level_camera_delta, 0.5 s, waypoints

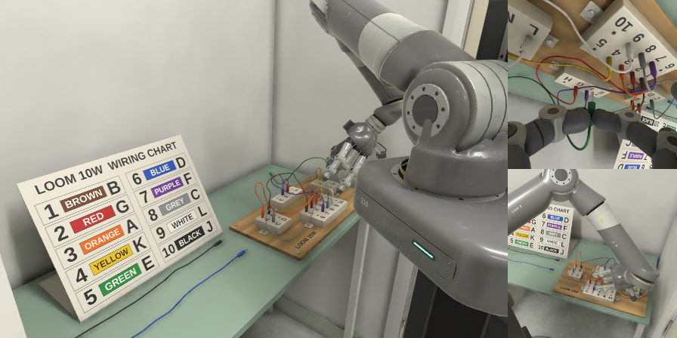R 236 424 1029, -65 76 1, -2 0 -100, 1, tips 0 -14 158, 30 95 176, 0 10 161, -30 94 176. Base. Camera 562, 0 38 92, 100 -1 0

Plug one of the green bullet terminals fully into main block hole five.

R503539500501478516499t500505497i500499500m500490495r500500500 B500500500
